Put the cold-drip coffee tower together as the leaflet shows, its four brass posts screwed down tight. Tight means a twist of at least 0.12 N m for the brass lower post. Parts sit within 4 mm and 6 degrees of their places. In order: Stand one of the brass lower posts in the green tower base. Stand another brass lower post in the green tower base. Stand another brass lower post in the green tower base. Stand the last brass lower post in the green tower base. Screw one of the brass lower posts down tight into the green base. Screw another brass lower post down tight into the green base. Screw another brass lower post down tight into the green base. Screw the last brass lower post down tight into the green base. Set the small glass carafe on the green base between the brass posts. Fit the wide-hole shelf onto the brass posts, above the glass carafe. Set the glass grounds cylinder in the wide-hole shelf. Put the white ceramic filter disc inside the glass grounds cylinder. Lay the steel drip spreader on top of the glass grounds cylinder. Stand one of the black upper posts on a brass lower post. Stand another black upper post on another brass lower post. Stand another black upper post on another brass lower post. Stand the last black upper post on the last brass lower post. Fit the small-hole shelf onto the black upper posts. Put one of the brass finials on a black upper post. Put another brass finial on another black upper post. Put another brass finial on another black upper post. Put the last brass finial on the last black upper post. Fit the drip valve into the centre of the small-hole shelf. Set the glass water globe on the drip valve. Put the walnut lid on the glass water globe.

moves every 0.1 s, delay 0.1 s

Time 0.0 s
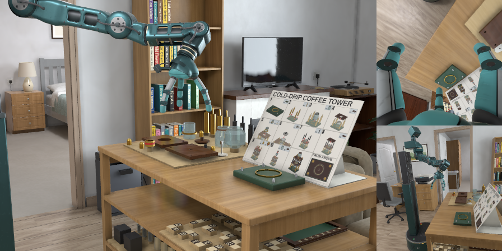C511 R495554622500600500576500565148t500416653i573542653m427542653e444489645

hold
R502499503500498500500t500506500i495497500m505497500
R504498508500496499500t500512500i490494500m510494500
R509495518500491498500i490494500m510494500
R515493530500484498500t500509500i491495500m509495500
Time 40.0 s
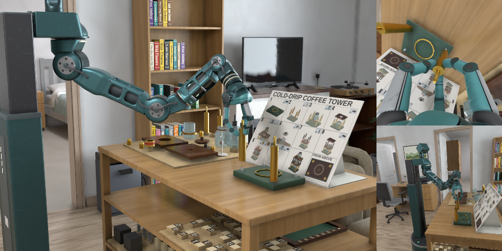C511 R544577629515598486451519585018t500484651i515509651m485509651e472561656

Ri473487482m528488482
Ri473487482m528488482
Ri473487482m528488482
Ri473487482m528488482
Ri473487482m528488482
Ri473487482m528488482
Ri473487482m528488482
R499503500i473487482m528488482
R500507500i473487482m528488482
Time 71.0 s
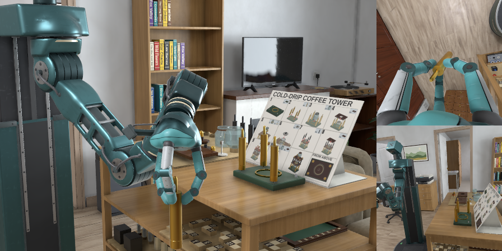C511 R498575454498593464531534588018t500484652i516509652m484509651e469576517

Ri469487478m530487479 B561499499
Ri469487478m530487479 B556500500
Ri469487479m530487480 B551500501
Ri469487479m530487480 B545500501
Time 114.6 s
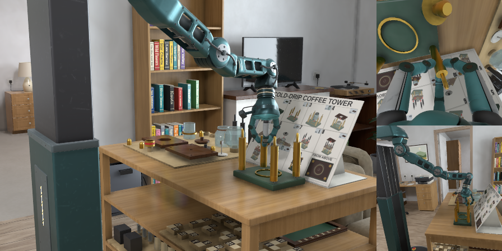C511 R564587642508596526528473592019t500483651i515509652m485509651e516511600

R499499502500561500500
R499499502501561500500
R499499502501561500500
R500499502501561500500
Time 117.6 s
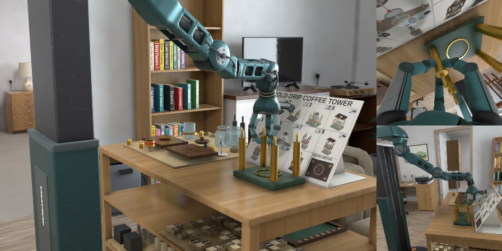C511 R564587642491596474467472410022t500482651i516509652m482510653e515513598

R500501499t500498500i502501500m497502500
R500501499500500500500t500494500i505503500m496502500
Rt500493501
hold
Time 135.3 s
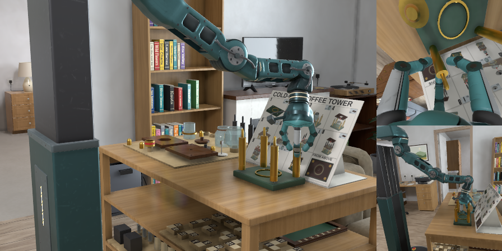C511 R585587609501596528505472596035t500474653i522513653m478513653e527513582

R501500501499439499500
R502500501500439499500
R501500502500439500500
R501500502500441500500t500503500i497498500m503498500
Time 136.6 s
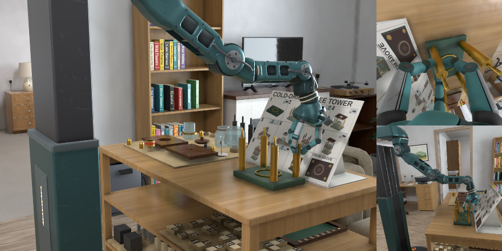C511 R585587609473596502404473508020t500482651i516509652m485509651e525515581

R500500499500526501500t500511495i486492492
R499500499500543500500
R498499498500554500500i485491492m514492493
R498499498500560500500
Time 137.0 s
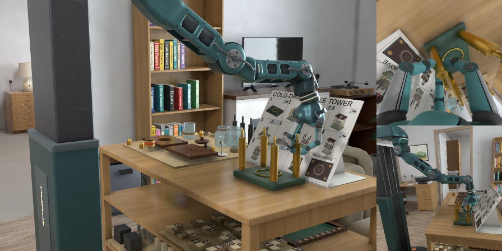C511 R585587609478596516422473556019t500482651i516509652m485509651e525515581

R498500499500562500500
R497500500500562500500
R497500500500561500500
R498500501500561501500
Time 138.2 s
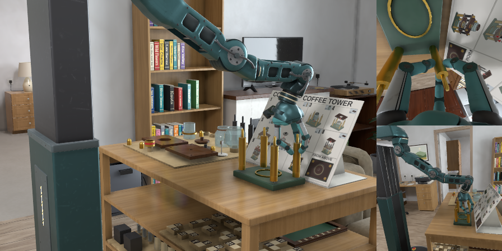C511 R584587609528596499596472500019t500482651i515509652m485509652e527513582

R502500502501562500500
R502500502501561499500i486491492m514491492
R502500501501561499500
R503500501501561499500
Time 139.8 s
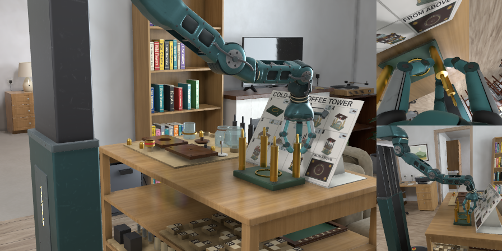C511 R585587609498596472491472404026t500478652i518511652m481511652e525515581

R498500500500438501500t500498500i503502500
R499499500500438501500t500499500m498501500
R499499499500439501500t500499500i502501500
R499500498500439500500m498501500
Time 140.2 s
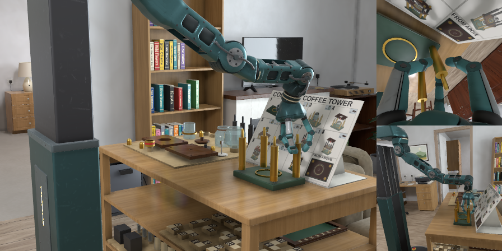C511 R585587609518596478560472425032t500476652i521512652m479512652e526514581

R499500498500439500500
R499500498499439500500
R499499498499439501500
R500499499499438501500i501500500
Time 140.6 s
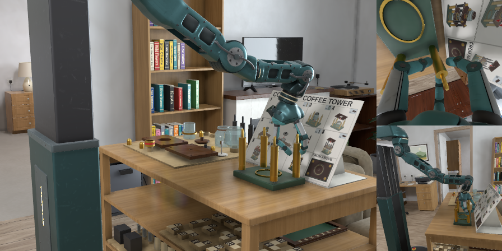C511 R585587609528596503595472509034t500475652i522512652m478513652e527513581

R501500499500438500500
R501500499500439500500
R501500499499439500500
R501499500499439500500
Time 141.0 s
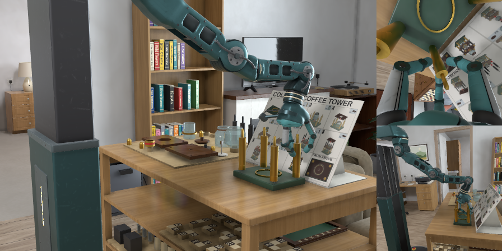C511 R585587609518596522562472573035t500475652i522513652m478513652e527513582

R501500500499438500500
R501500500499438500500
R501500501499439500500
R501500502500439500500
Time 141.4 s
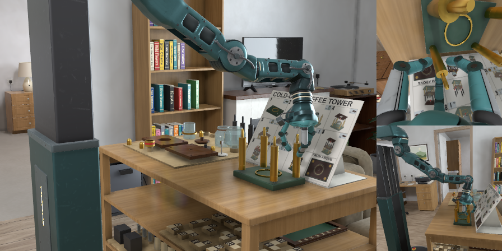C511 R585587609492596526473473592035t500475652i522513652m478513652e526513582

R502500502500439500500
R502500501500439499500
R501500501500441499500t500501500i498499500m502499500
R500500501500451500500t500507500i493496500m507496500
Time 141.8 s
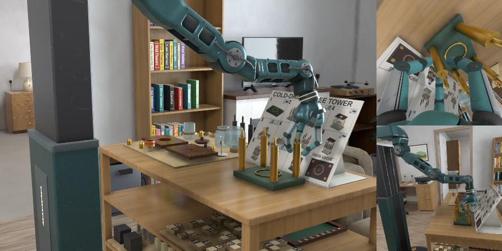C511 R585587609475596511412473539034t500475652i522513652m478513652e525515582

R500500501500464500500t500510500i490494500m510494500
R501500500500480500500t500510500m509495500
Rt500501499i497498498m503498498
Rt500505496i491495494m508495494
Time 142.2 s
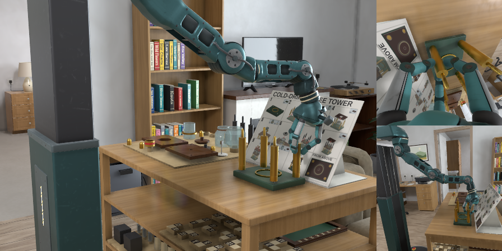C511 R585587609473596502404473508021t500482653i517510653m484509653e526514581

Rt500506496i490494493m510494493
R500500500t500506497m509495495
Ri491495495
R500499500500502500500
R500499500500512500500
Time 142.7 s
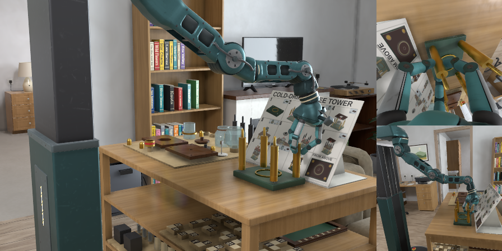C511 R585587609473596502404473508020t500482651i516509652m484509651e525515581

R500499499500525500500
R499499498501542500500
R499499498500554500500
R498499498500560500500t500506497i490494495m509495495
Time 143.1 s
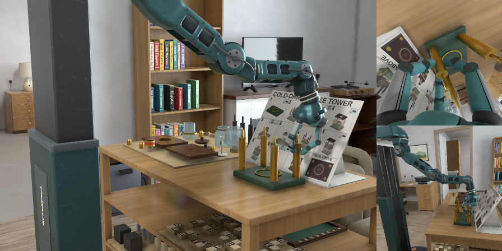C511 R585587609476596514417472548020t500482651i516509651m484509651e525515581

R498499499500561500500t500507496i489493494m511494494
R498499500500562500500t500509496i487492493m512493493
R498499500500562500500m513493493
R498499500500561500500
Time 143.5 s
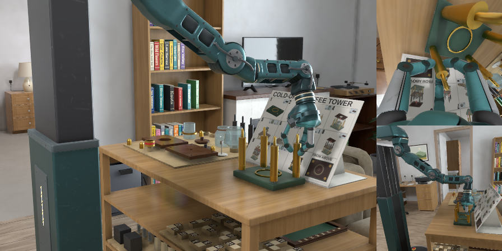C511 R585587609493596527473472592020t500482651i516509651m485509651e526514582

R498499501500561501500
R498499502500561501500
R499499502501561500500
R499499502501561500500
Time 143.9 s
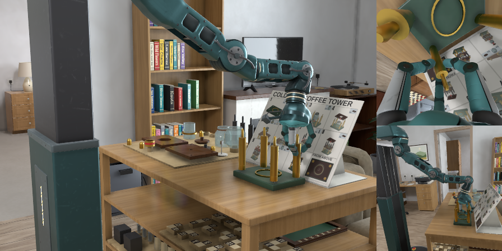C511 R584587609518596520562473574019t500482651i516509651m485509651e527513582

R499499502501562500500
R500499503501562500500
R501499503501562500500
R501499502501561500500
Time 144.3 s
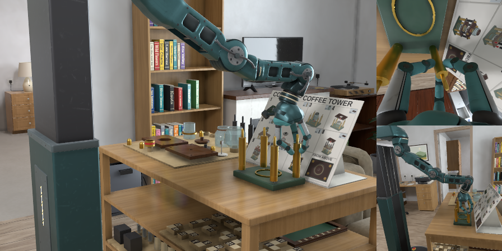C511 R584587609528596499596472499019t500482651i515509651m485509651e527513582

R502499502501561500500
R502499502500561499500
R502499502500561499500
R502499501501561499500
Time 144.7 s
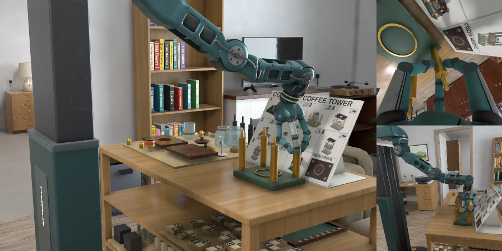C511 R584587609518596478561472426019t500482651i515509651m485509651e526513581

R503499500501562499500
R503499500500562499500
R502499500500559500500
R502499500501549499500
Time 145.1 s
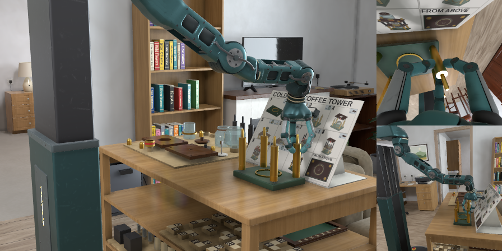C511 R585587609494596472481472406019t500482651i516509651m485509651e526514581

R502499499500536499500t500507497i490494495m509494495
R501499500500519499500t500502499i497498498m503498498
R500499500500505500500t500499500i501500500m499500500
R499499500500489500500t500498500i501501500
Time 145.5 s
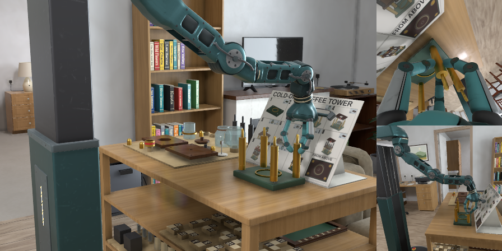C511 R585587609484596478443473422021t500482651i516509652m484509652e525515581

R499500500499475500500t500498500i501501500m499501500
R498500500499458500500t500498500i502501500m498501500
R497500500500446500500t500497500m498501500
R497500500500440501500i502501500
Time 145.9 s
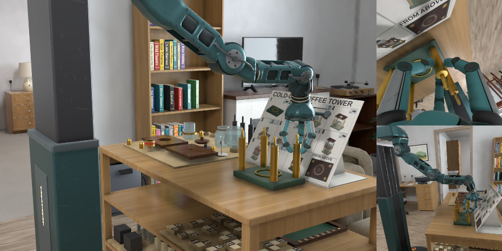C511 R585587609492596473471472408025t500479651i518510652m482510652e526515581

R497501499500438501500i503502500m497502500
R499500499500438500500t500498501
R498500499500439500500t500498501
R499500499500439501500t500498501
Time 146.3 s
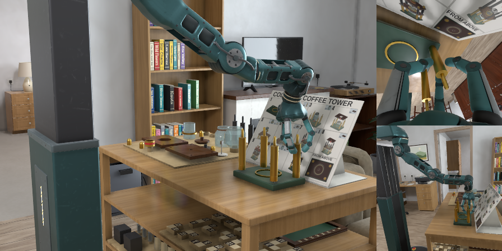C511 R585587609516596477552472419031t500477651i520512652m479512652e526514581

R499500498499439501500i501501501m499501501
R500499498499439500500
R499499498500438500500t500499500
R500500499500438501500
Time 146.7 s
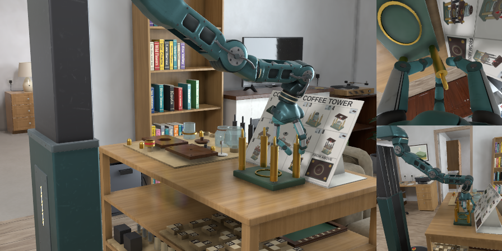C511 R585587609528596496595471488034t500475652i522513653m478513653e527513581

R500500499499439501500
R501499499499439500500
R501500499499439500500
R501500500500438500500
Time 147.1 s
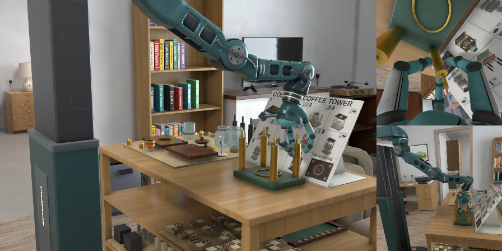C511 R585587609521596519570472566035t500474652i522513653m478513653e527513582

R501500500500438500500
R501500500499439500500
R502500501499439500500
R502499502500438500500
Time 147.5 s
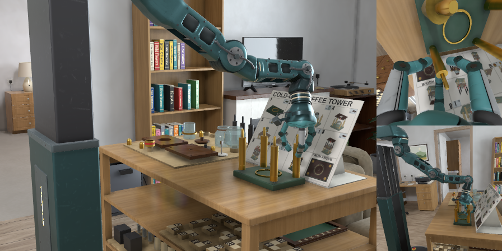C511 R585587609498596528494472596035t500474652i522513653m478513653e526513582

R502500501500438499500
R501500501500439499500
R501500502500441500500t500502501i497498500m503498500
R501500501500451500500t500508501i492495500m508495500
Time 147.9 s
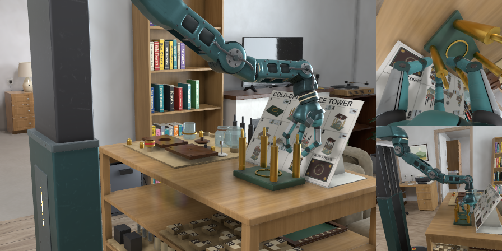C511 R585587609476596514417472548035t500474652i522513653m478513653e526514582

R501500501500464499500t500512500i490494500m511494500
R500500500500481499500t500503498i496498498m504497498
Rt500506496i491495495m509495495
Rt500510494i485492491m514492491
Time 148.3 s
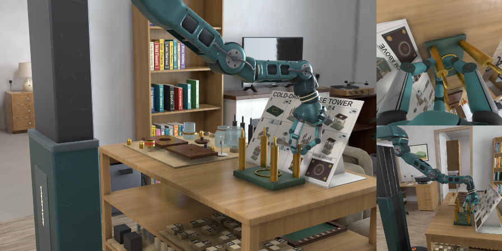C511 R585587609473596502404473508022t500481653i517510653m484509653e525515581

R500500500500500500500
Rt500510496
Ri485491492
R500499500501502500500t500512495i483490490m517490491
R500499499501512500500t500514494i480489489m519489489
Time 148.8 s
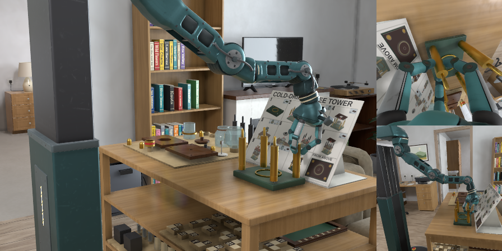C511 R585587609473596502404473508019t500482651i516509652m485509652e525515581

R500499499500525500500t500514493i480488488m520489488
R499499498500541501500t500515493i479488487
R498499498500554501500m521488487
R498499498500560500500
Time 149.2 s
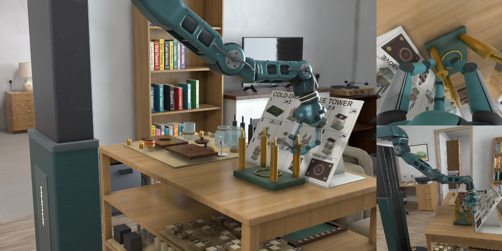C511 R585587609476596514416472547019t500483651i515509652m485509652e525515581

R498499499500561500500
R497499500500561500500
R497499500500561500500
R498499501500561501500
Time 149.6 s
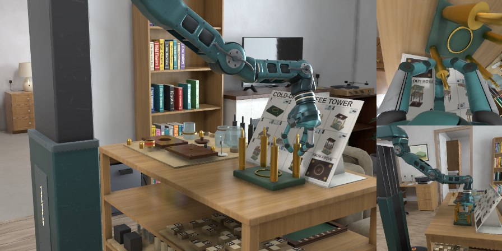C511 R585587609493596527472472592019t500483651i515509652m485509652e525514581

R498499501501561501500
R498499502501561500500
R499499502500562500500
R499499503501561500500
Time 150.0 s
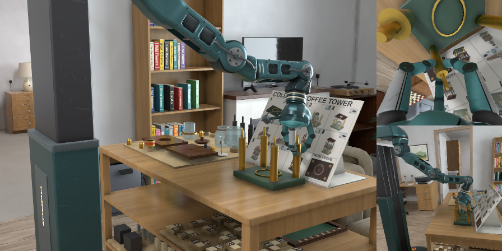C511 R584587609519596521561472574019t500483651i515509652m485509652e526513582

R500499503501561500500
R500499503501561500500
R501499503501561500500
R502499503501561499500
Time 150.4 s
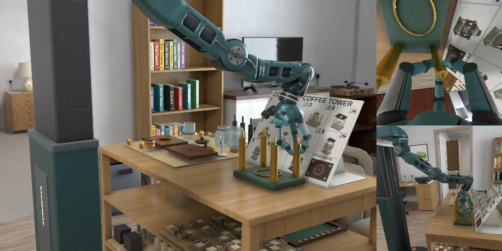C511 R584587609528596502595472511019t500483651i515509652m485509652e527512582

R502499502501561499500
R502499502501562499500
R503499501501562499500
R503499501501561499500
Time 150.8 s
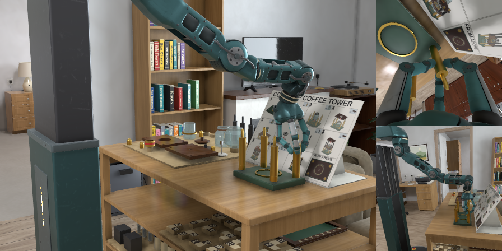C511 R584587609520596480569472434019t500483651i515509652m485509652e527513581

R503499500500560499500
R503499500500556499500
R503499500500551499500
R501499499500543499500
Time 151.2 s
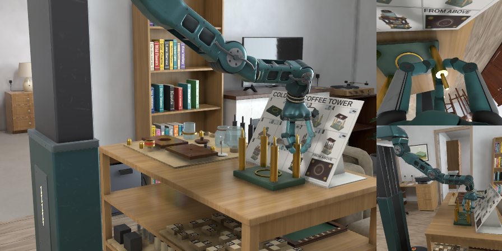C511 R585587610497596472488472405018t500483651i515509652m484509653e526514581

R500499499500535500500
R499500500500526500500t500514493i482490489m523487485
R499500500500519500500
R498500500500511499500
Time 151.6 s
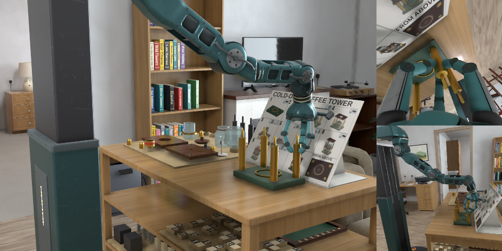C511 R585587609485596477448473419018t500483651i514508651m483510653e526514581

hold
R498500501499501500500
hold
Ri482491490
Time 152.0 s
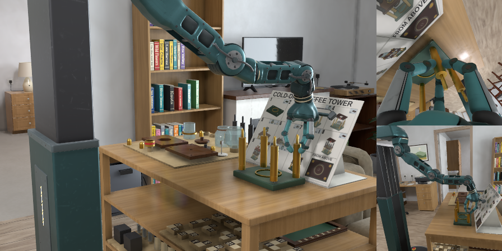C511 R586587609484596478443473423018t500484651i513508651m483510653e526515581

Rt500512494i482491490m524486484
Ri482492490
Ri482492490
Ri482492490m525485484
Ri482493490m525485484
Ri482493490
Rt499512494i482493490
Rt499509496i486495493m519488489
R497500501t500503499i495498498m507496497
Rt500499500i501500500m499500500
Rt500499500
